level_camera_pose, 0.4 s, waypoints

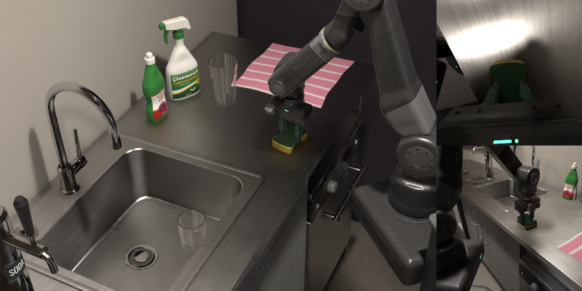R 144 1147 1505, 0 100 0, -78 0 63, 38. Camera 2077, -3 61 79, 100 5 0
R536787626500600500422500563038

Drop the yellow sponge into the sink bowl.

R542787617500600500422500563036
